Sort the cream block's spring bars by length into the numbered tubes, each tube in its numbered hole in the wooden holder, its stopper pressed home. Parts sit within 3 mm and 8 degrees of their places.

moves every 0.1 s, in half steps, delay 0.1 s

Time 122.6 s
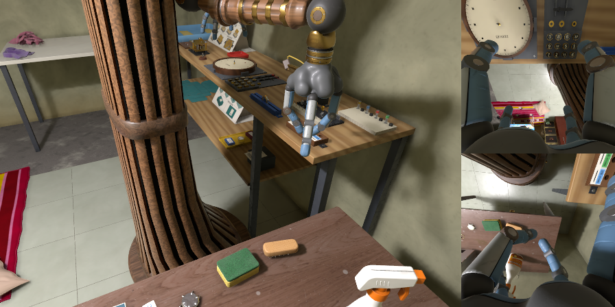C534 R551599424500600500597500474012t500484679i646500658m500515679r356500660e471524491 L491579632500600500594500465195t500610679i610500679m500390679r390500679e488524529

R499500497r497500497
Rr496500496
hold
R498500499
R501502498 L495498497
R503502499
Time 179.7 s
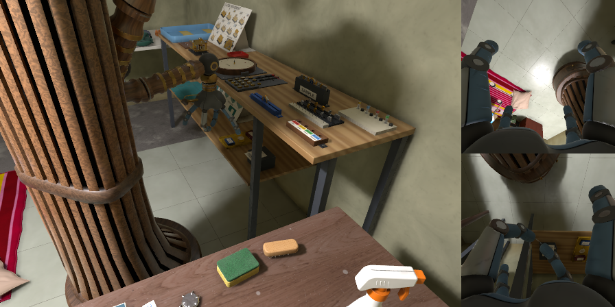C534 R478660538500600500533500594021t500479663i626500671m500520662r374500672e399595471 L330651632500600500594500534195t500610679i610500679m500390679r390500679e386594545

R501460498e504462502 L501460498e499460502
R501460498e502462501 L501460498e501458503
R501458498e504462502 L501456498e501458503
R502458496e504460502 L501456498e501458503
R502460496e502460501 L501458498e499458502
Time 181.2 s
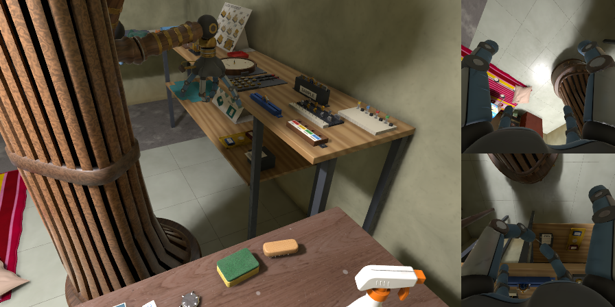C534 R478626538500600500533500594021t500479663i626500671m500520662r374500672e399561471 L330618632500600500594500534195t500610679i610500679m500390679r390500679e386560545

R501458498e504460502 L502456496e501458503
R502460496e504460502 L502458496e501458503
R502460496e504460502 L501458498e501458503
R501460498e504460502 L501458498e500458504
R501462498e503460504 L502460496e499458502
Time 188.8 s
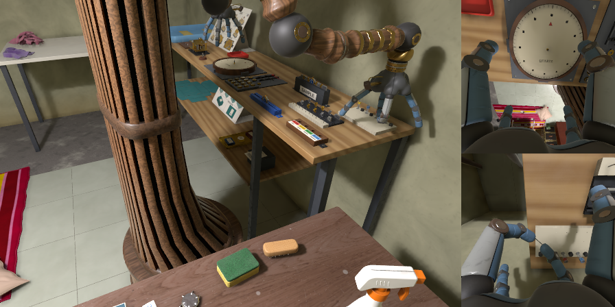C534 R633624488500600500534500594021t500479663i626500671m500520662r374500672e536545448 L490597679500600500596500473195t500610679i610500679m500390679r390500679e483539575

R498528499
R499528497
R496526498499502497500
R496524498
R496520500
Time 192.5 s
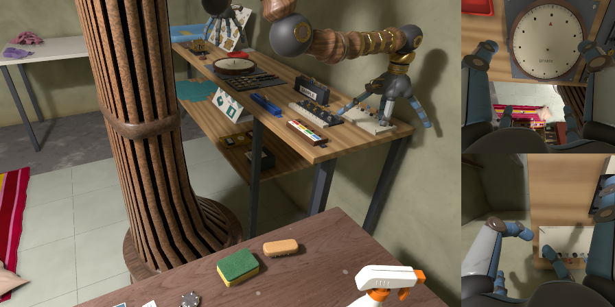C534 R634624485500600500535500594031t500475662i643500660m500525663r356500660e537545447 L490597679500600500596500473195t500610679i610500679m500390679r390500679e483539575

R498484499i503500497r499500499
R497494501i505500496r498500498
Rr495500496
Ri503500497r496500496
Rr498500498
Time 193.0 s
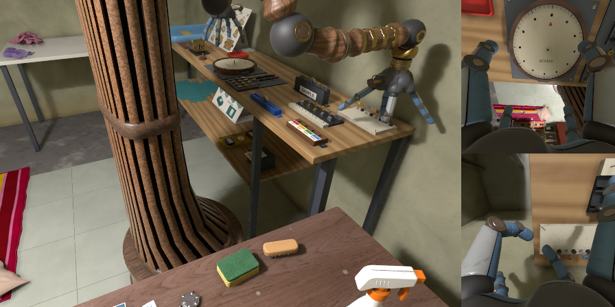C534 R634622485500600500535500594031t500475662i646500658m500525663r355500658e537544446 L490597679500600500596500473195t500610679i610500679m500390679r390500679e483539575

R496496498500506500500
R496496498500514500500
R494494499500522500500
R494494499500528500500
R495492497500532500500
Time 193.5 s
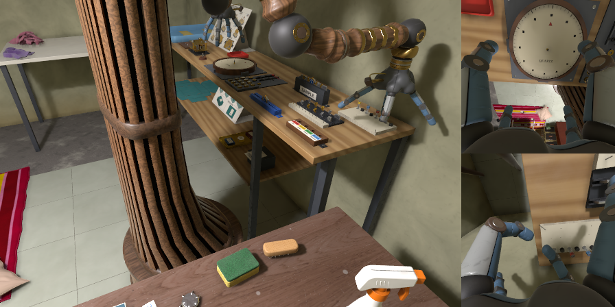C534 R634621485500600500547500588031t500475662i646500657m500525663r354500657e536545447 L490597679500600500596500473195t500610679i610500679m500390679r390500679e483539575

R495492496500534500500
R495492497500534500500
R495492497500536500500
R493492497498536499500
R494492495498534499500
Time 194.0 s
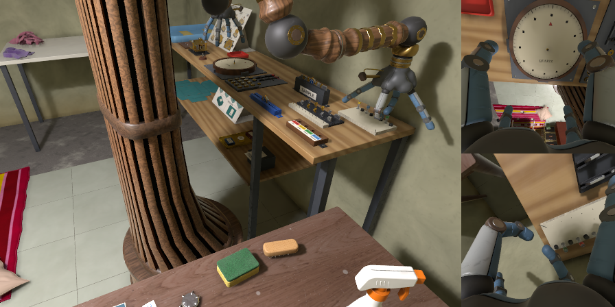C534 R633619484500600500573500568031t500475662i646500657m500525663r354500657e534546450 L490597679500600500596500473195t500610679i610500679m500390679r390500679e483539575

R495492497500534500500
R495492497500534500500e502498501
R495492497500534500500
R495492497500534500500
R495494497500534500500
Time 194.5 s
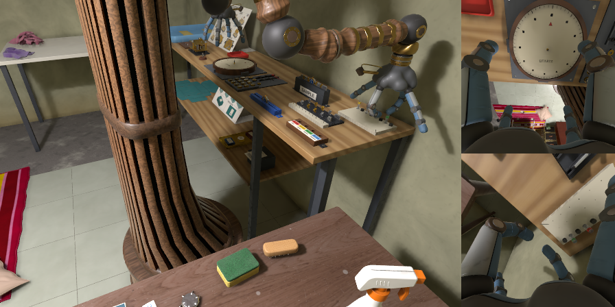C534 R632618483500600500592500540031t500475662i646500657m500525663r354500657e532547451 L490597679500600500596500473195t500610679i610500679m500390679r390500679e483539575

R495492497500534500500
R493492497500536500500
R493492497500536500500
R495492497500534500500
R495492497500534500500
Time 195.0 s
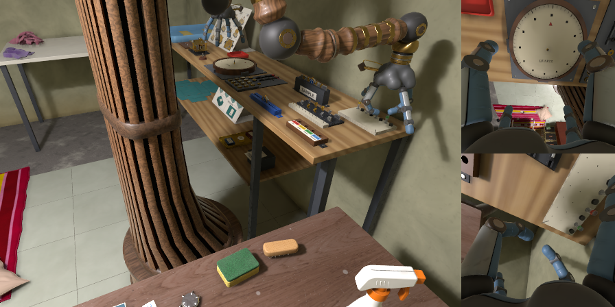C534 R631616482500600500600500507031t500475662i646500657m500525663r354500657e531548454 L490597679500600500596500473195t500610679i610500679m500390679r390500679e483539575

R495492497500534500500
R495492497498534499500
R495494497498532499500
R495494497500528500500
R495494497500522500500
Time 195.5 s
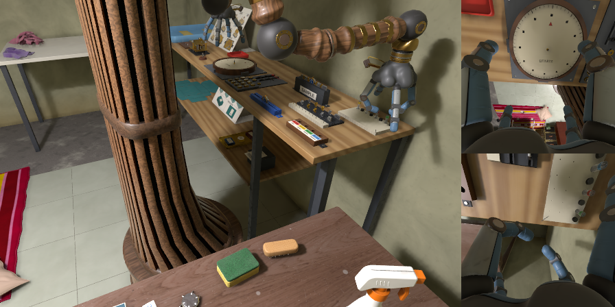C534 R631615481500600500597500475031t500475662i646500657m500525663r354500657e529549456 L490597679500600500596500473195t500610679i610500679m500390679r390500679e483539575

R496494498500516500500
R496496500500508500500
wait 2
R498498499
Rt500500501m500500501
Rt500490508m500510508
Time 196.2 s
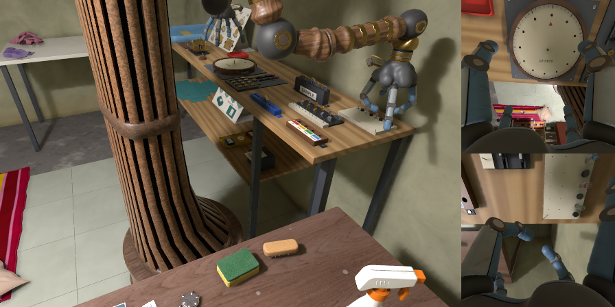C534 R630614481500600500594500465031t500475662i646500657m500525663r354500657e529549456 L490597679500600500596500473195t500610679i610500679m500390679r390500679e483539575

Rt500468517m500536518
Rt500441518m500564518
Rt500435508m500565508
Rt500451499m500550498
Rt500473496
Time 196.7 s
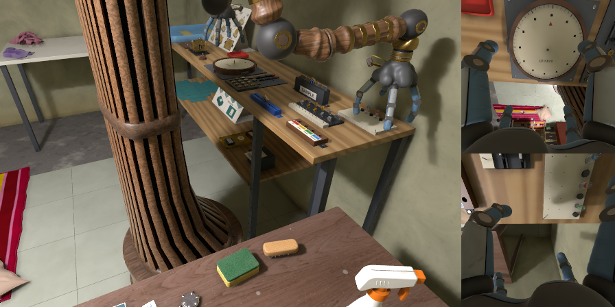C534 R630614481500600500594500465165t500408682i646500657m500592683r354500657e529549456 L490597679500600500596500473195t500610679i610500679m500390679r390500679e483539575

hold
hold
Rt500498499
Rt500500499
R497498501503500499500t500508500m500497500
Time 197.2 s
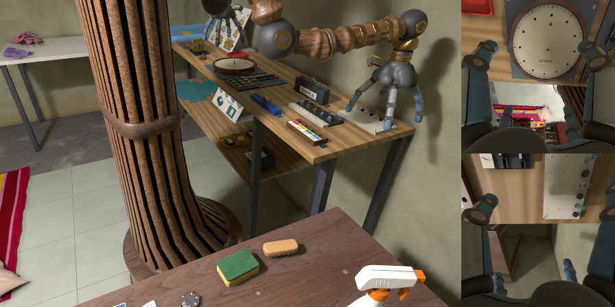C534 R630614481500600500594500465195t500389679i646500657m500609679r354500657e529549456 L490597679500600500596500473195t500610679i610500679m500390679r390500679e483539575

R496498498508500497500t500514500m500492499
R495496496513500495500t500512500m500489499
R494496493522500490500t500508500m500490500
R494496493530500488500t500505500m500488500
R493494490533500487500t500505500m500488500
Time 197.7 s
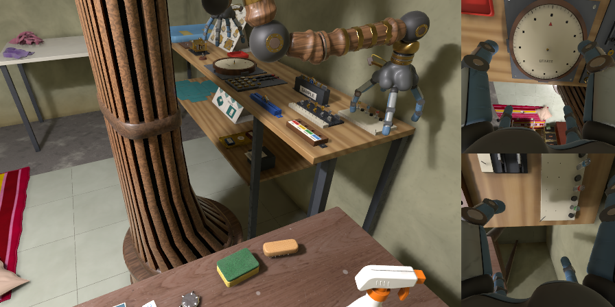C534 R630614480505599514594500466172t500405679i646500657m500596679r354500657e524551456 L490597679500600500596500473195t500610679i610500679m500390679r390500679e483539575

R493494490533500487500t500505500m500489500
R493496490535502487500t500506500m500488500
R495498491535502487500t500507500m500488500
R495498491535500487500t500508500m500488500
R495498491535500487500t500508500m500488500
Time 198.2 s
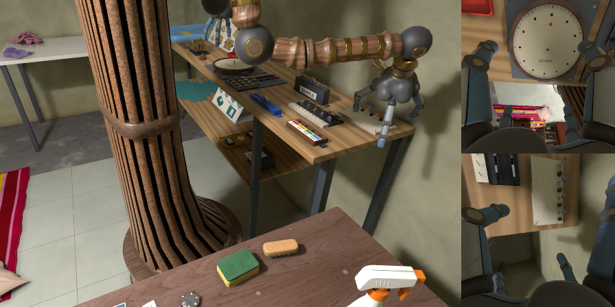C534 R630613479516588544594500465143t500415679i646500657m500577679r354500657e515553458 L490597679500600500596500473195t500610679i610500679m500390679r390500679e483539575

R493500490535500487500t500508500m500488500
R493500492535500486500t500508500m500488500
R493500492535500486500t500508500m500488500
R495502491535500487500t500508500m500488500
R495502491535500487500t500511500m500488500
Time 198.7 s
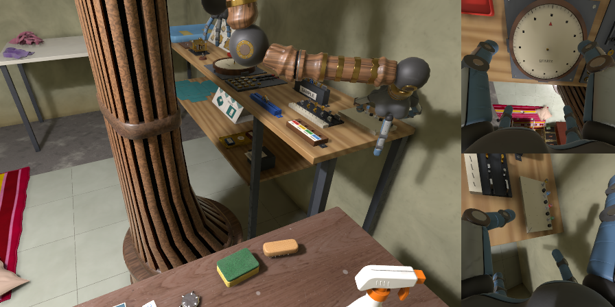C534 R629613478526566570594500465112t500428679i646500657m500560679r354500657e511554457 L490597679500600500596500473195t500610679i610500679m500390679r390500679e483539575

R494504493535500487500t500512500m500488500
R494508495535500487500t500512500m500488500
R495516497532500488500t500512500m500488500e520492472
R497534501522502490500t500512500m500487500
R500550504511502494500t500512500m500487500
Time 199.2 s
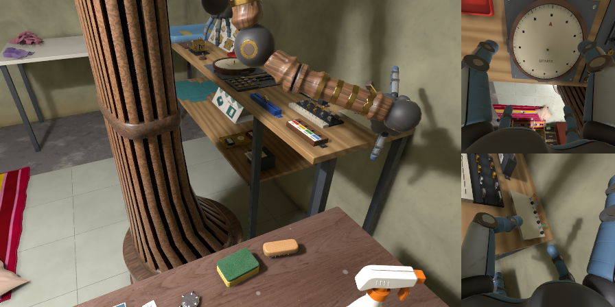C534 R629615477532538587594500465076t500446679i646500657m500542679r354500657e514553452 L490597679500600500596500473195t500610679i610500679m500390679r390500679e483539575

R499560511505500498500t500512500m500487500
R500562509t500513500m500487500
R500552509t500513500m500487500
R499536506t500513500m500493499
R496518503t500513500m500494499
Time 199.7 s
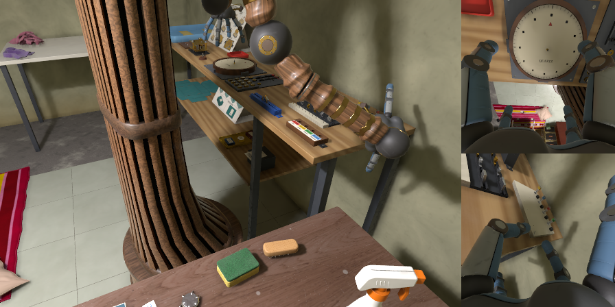C534 R630631479533533588594500465036t500467679i646500657m500523680r354500657e524549446 L490597679500600500596500473195t500610679i610500679m500390679r390500679e483539576

Rt500513499
R497498501t500502498i499500501m500493497r501500501
Rt500506496i493500506m500484493r506500505
Rt500504500i500501500m500498500r500501500
Rt500501502i502500499r499500499
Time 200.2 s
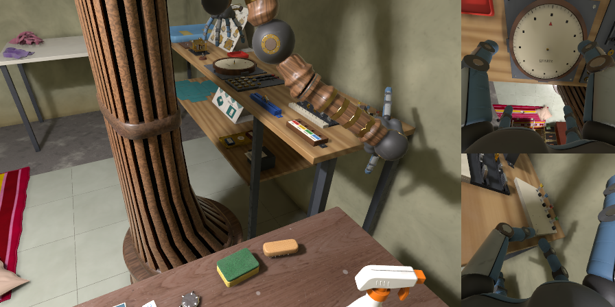C534 R630632479533534588594500465011t500480676i643500660m500510675r357500660e526548446 L490597679500600500596500473195t500610679i610500679m500390679r390500679e483539575

Rt500501502
Rt500499500m500502501
Rt500507496i498500502m500490495r503500503
Rt500503500i501500499m500501501r499500499
Rt500504498i500500499m500495497r501500501
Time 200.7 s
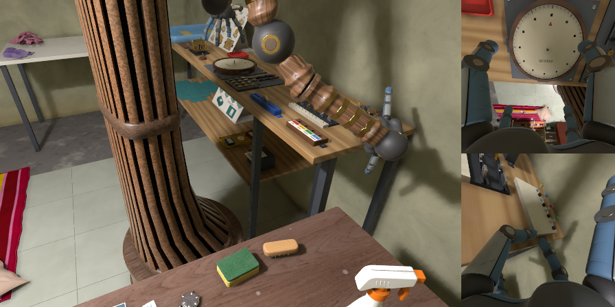C534 R630632479533534588594500465007t500484677i645500659m500511676r355500659e526548446 L490597679500600500596500473195t500610679i610500679m500390679r390500679e483539575

Rt500509495i497500503m500487492r503500503
Rt500499501i502500498m500501501r498500498
Rt500503499i501500499m500495498r499500499
Rt500503499i494500505m500496498r506500505
Rt500498501i502500498m500504502r498500498
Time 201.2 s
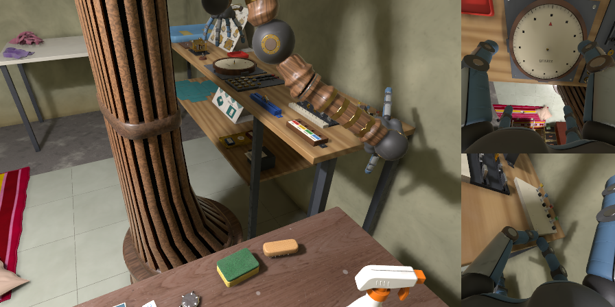C534 R630632479533534588594500465000t500488676i643500660m500507674r356500660e526548446 L490597679500600500596500473195t500610679i610500679m500390679r390500679e483539575

Rt500495504m500510505
Rt500496503
R497498501i505500496r495500496
R499504506
R501510512
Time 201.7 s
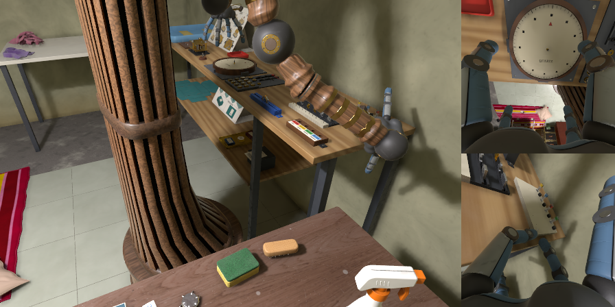C534 R630632479533534588594500465011t500484679i644500659m500515679r356500659e526548446 L490597679500600500596500473195t500610679i610500679m500390679r390500679e483539575

R500512513i501500499r499500499
R501512512
R502506510
R502500510
hold
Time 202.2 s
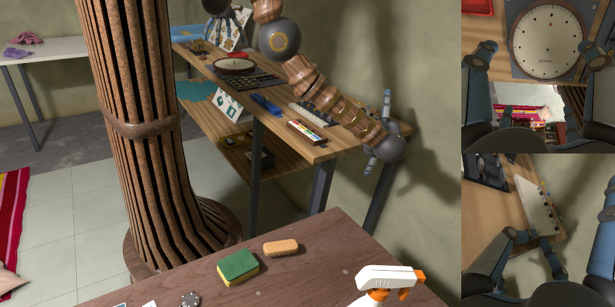C534 R631636483533534588594500465011t500484679i646500658m500515679r354500657e530547446 L490597679500600500596500473195t500610679i610500679m500390679r390500679e483539575

hold
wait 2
Rt500503500m500497500
Rt500505500m500495500
Rt500505500
Rt500505500m500495500
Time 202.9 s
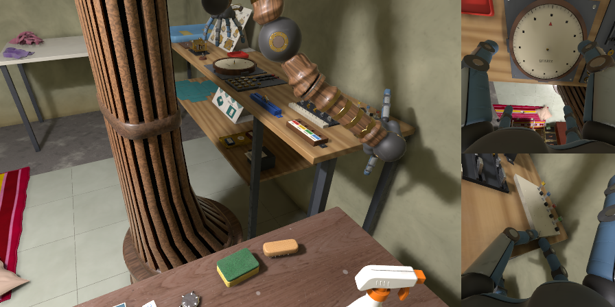C534 R631636483533534588594500465007t500487679i646500658m500513679r354500657e530547446 L490597679500600500596500473195t500610679i610500679m500390679r390500679e483539575

Rt500505500m500495500
Rt500501499m500498499
Rt500501499i497500502m500497498r503500502
Ri496500503r504500503
Rt500502499i495500504r505500504
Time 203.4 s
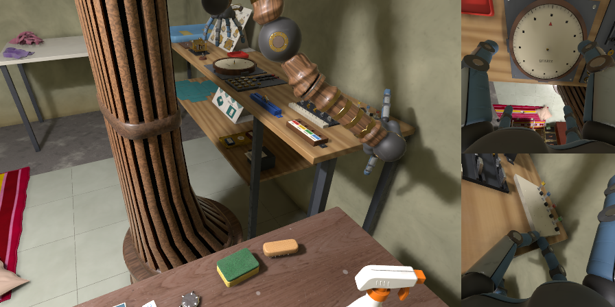C534 R631636483533534588594500465000t500491679i645500658m500510679r355500658e530547446 L490597679500600500596500473195t500610679i610500679m500390679r390500679e483539575

hold
hold
R496488500
R496476498
R497460496i499500501r501500501
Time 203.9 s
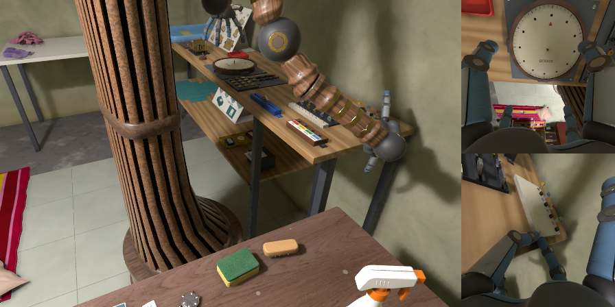C534 R631635483533534588594500465000t500491679i640500662m500509679r360500662e529548446 L490597679500600500596500473195t500610679i610500679m500390679r390500679e483539575

R495446496
R494438495496498498500
R495438497491496500500
R498450504483494503500
R503464508474490503500
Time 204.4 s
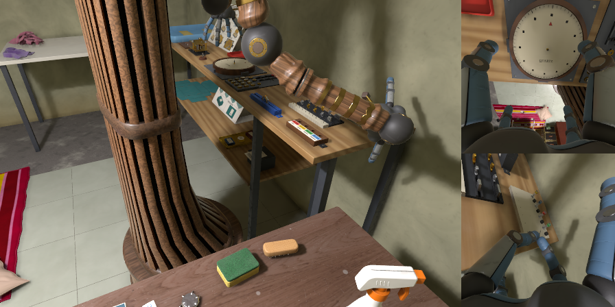C534 R631621482532538587594499466000t500491679i639500663m500509679r361500663e518552451 L490597679500600500596500473195t500610679i610500679m500390679r390500679e483539575

R503474512470488503500
R503480512467488504500
R501484512467490504500
R503486512468490503500e506498496
R501490516467488504500
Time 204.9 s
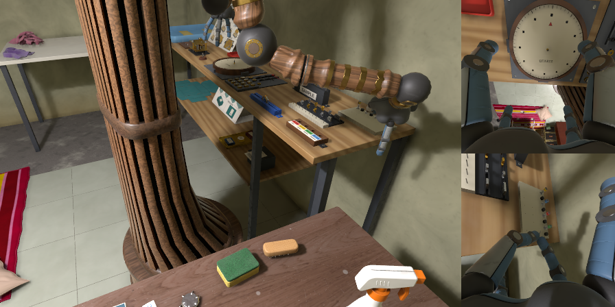C534 R632616484522563575597495476000t500491679i639500663m500509679r361500663e516552454 L490597679500600500596500473195t500610679i610500679m500390679r390500679e483539575

R501490512467488504500
R502490514467490504500
R504492515467490504500
R504492515467490504500
R502492514467488504500
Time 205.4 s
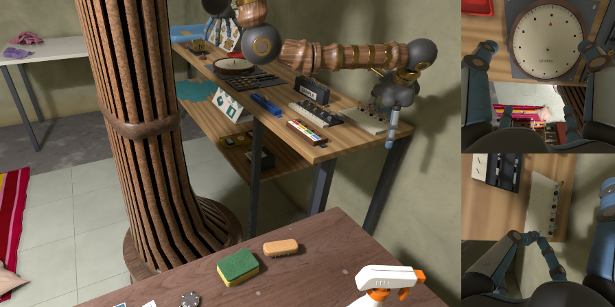C534 R633615487512584553599493488000t500491679i639500663m500509679r361500663e519552454 L490597679500600500596500473195t500610679i610500679m500390679r390500679e483539575

R502494514467488504500
R501494516467490504500
R501494516467490504500
R501494516467488504500
R502494514468490503500
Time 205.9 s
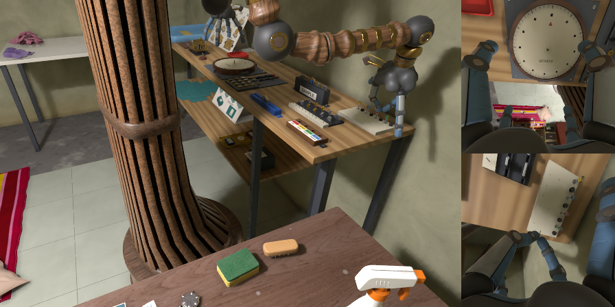C534 R634614490504597525600496500000t500491679i639500663m500509679r361500663e528549454 L490597679500600500596500473195t500610679i610500679m500390679r390500679e483539575

R500496513470490503500
R499496511477492502500
R501494507486496502500
R498496504493498501500
hold
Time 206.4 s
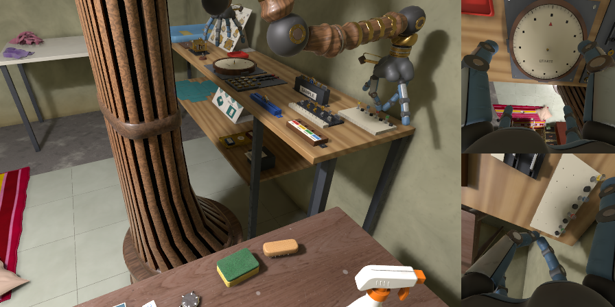C534 R635613492500600501600500509000t500491679i639500663m500509679r361500663e536546455 L490597679500600500596500473195t500610679i610500679m500390679r390500679e483539575

hold
hold
R499498511
R502498525
R502498543
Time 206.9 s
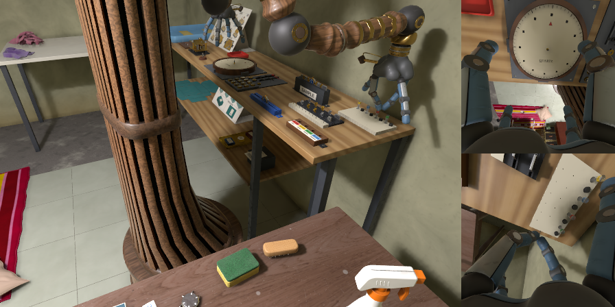C534 R635613494500600500600500509000t500491679i639500663m500509679r361500663e537546455 L490597679500600500596500473195t500610679i610500679m500390679r390500679e483539575

R505500555
R506500567
R508498572
R509498575e545478521
R508500572
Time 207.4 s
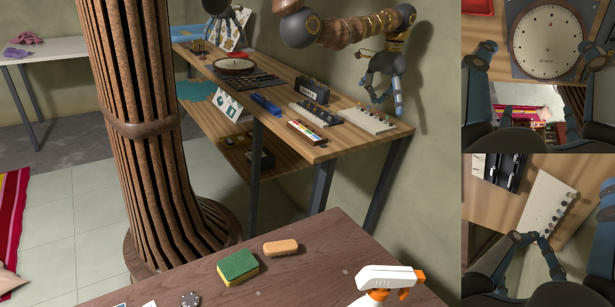C534 R637614511500600499600500509000t500491679i639500663m500509679r361500663e544543460 L490597679500600500596500473195t500610679i610500679m500390679r390500679e483539575

R506506562
R503514550
R501518527
R498518508
R497512501
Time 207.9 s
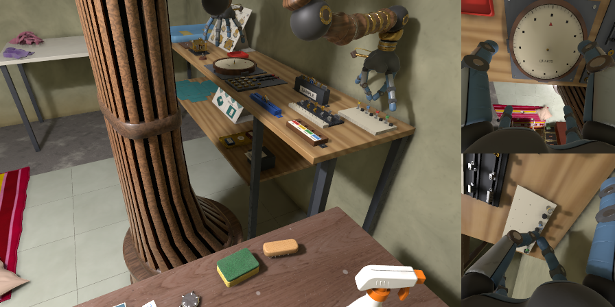C534 R639618524500600499600500509000t500491679i639500663m500509679r361500663e552538466 L490597679500600500596500473195t500610679i610500679m500390679r390500679e483539575

hold
hold
hold
R497504501
R497510501
R498512499
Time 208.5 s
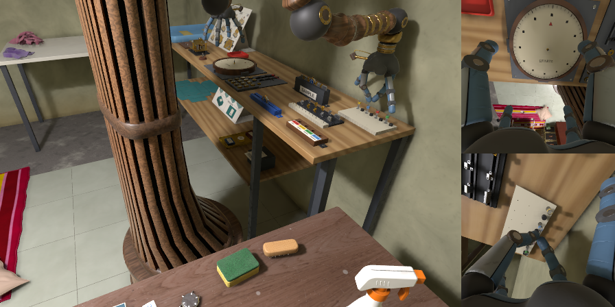C534 R639619524500600500600500509000t500491679i639500663m500509679r361500663e552538466 L490597679500600500596500473195t500610679i610500679m500390679r390500679e483539575

R496510498
R496506498
hold
hold
hold
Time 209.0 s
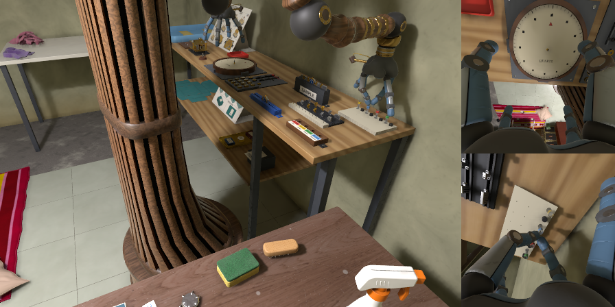C534 R639622524500600500600500509000t500491679i639500663m500509679r361500663e552539467 L490597679500600500596500473195t500610679i610500679m500390679r390500679e483539575

R497498501496500498500
R498496504492500498500
R497496505485500499500
R497498507480500500500
R497498507477500498500
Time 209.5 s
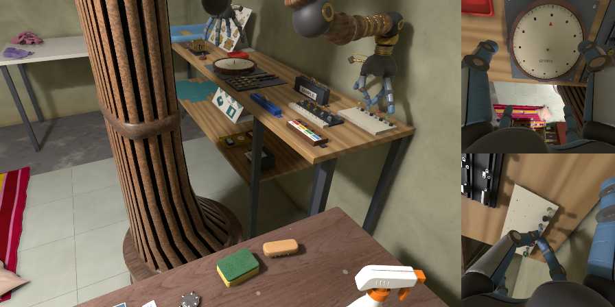C534 R639622525501600492600500509000t500491679i639500663m500509679r361500663e554537469 L490597679500600500596500473195t500610679i610500679m500390679r390500679e483539575

R496498509478500496500
R497496507484500497500
R496498503489500499500
R497500501
R497502501
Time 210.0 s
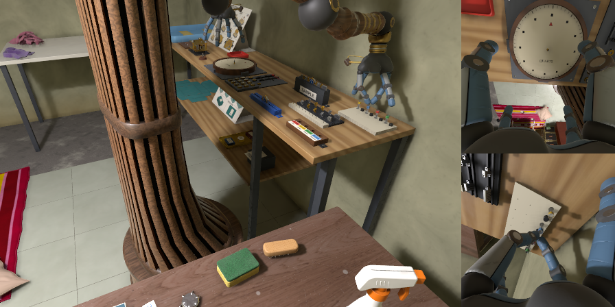C534 R639622526502597476600500509000t500491679i639500663m500509679r361500663e559534475 L490597679500600500596500473195t500610679i610500679m500390679r390500679e483539575

R498504499
R496504498
hold
hold
hold
Rm500499500
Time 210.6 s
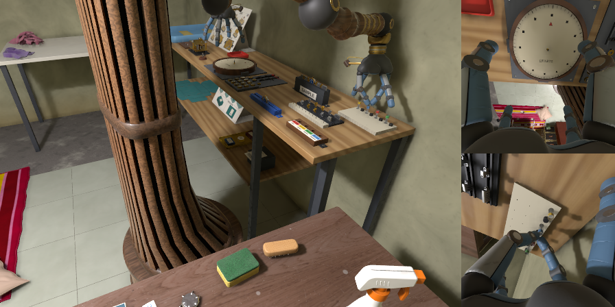C534 R639623526502597476600500509000t500491679i639500663m500509679r361500663e559533476 L490597679500600500596500473195t500610679i610500679m500390679r390500679e483539575

Rt500499500m500499500
Rm500501500
Rt500498500m500502499
Rt500498500m500503500
Rt500497500m500504500
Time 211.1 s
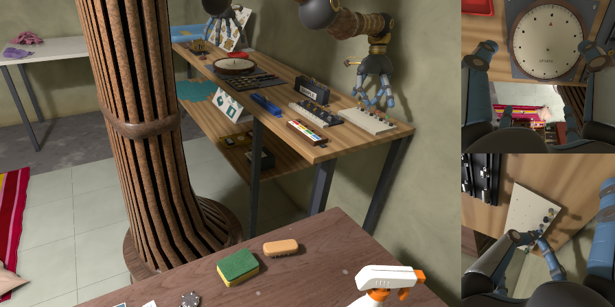C534 R639623526502597476600500509002t500489679i639500663m500511679r361500663e559533476 L490597679500600500596500473195t500610679i610500679m500390679r390500679e483539575

Rt500496500i503500497m500505500r497500497
Ri505500496r495500496
Rt500498500i505500496m500502500r495500496
Rt500499500i504500497r496500497
hold
Ri501500499r499500499
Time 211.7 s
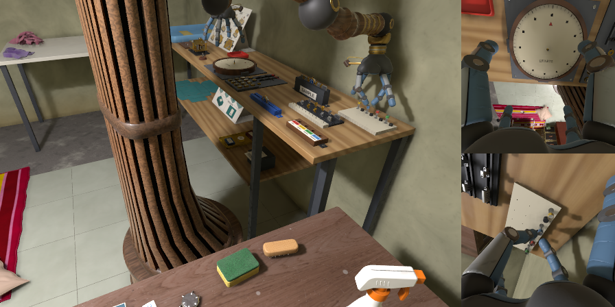C534 R639623526502597476600500509011t500485679i645500659m500516679r355500658e559533476 L490597679500600500596500473195t500610679i610500679m500390679r390500679e483539575

R496492498502500501500
R497480496506500501500
R491476481513500500500i503500498r498500498
R482478458520500500500r497500497
R473486443522500501500i502500498e451532444
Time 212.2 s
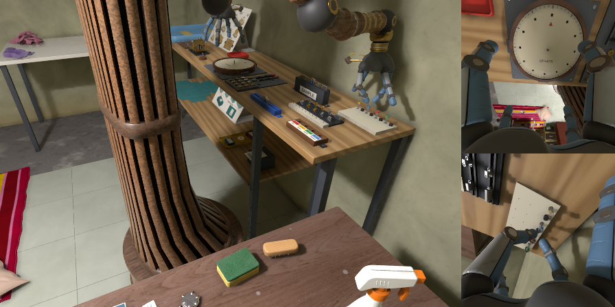C534 R639620525502598482600500509011t500485679i644500659m500516679r357500660e556536472 L490598679500600500596500473195t500610679i610500679m500390679r390500679e483539575

R473490439521500503500
R478496448518500504500
R484498464513500501500r496500496
R490498480506500501500
hold
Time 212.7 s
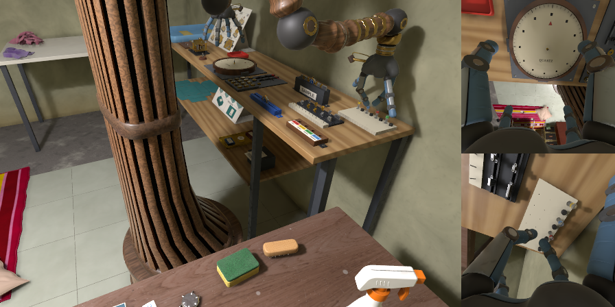C534 R633618512501600500600500509011t500485679i646500657m500516679r357500660e542544460 L490597678500600500596500473195t500610679i610500679m500390679r390500679e483539575

hold
hold
hold
hold
R496498498
R496498498
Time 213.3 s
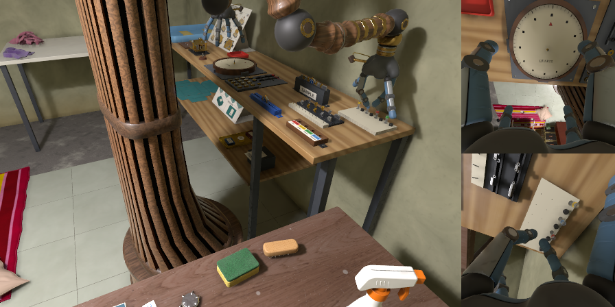C534 R633618511500600500600500509011t500485679i646500657m500516679r357500660e541544460 L490597679500600500596500473195t500610679i610500679m500390679r390500679e483539575

R496498498
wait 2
Rt500495502i498500502m500505502r498500498
Rt500472508i490500508m500528508r506500505
Rt500439509i477500516m500561509r519500513
Rt500427501i469500518m500578501r527500516
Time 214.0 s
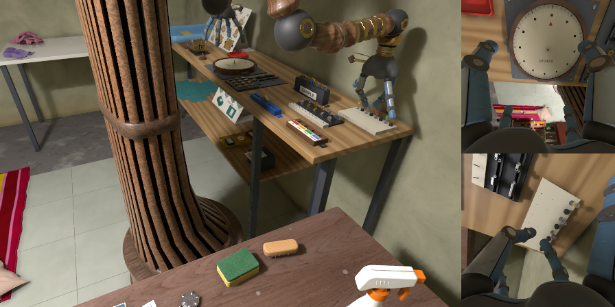C534 R633618510500600500600500509028t500475682i643500660m500523682r359500662e541544460 L490597679500600500596500473195t500610679i610500679m500390679r390500679e483539575

Rt500439493i474500513m500567492r523500511
Rt500462490
Rr505500500
hold
hold
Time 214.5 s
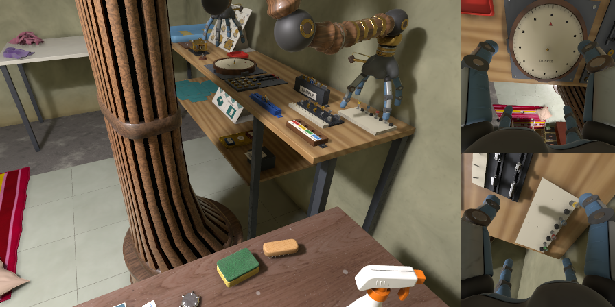C534 R633618510500600500600500509195t500391679i611500678m500608680r390500679e541544460 L490597679500600500596500473195t500610679i610500679m500390679r390500679e483539575

Rt500501500
R499498497500494500500t500513501i493500501m500495500r506500500
R504498495500480500500t500514501i488500501m500489500r511500500
R507498494500470500500t500511500i488500500m500489500r510500499
R508500493500466500500t500506499i489500499m500489499r510500499
